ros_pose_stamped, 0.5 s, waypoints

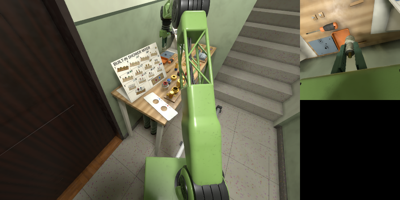R 1048 101 190, -1 0 -100, -84 55 1, 21. Camera 18 197 641, 66 2 -76, 3 -100 0
pose: {position: {x: 1.0478, y: 0.1013, z: 0.1900}, orientation: {x: 0.476, y: -0.879, z: -0.001, w: 0.005}}
gripper: {position: 0.0211}

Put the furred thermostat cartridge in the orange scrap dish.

pose: {position: {x: 1.1235, y: 0.1410, z: 0.1088}, orientation: {x: 0.476, y: -0.879, z: 0.000, w: 0.002}}
gripper: {position: 0.0003}
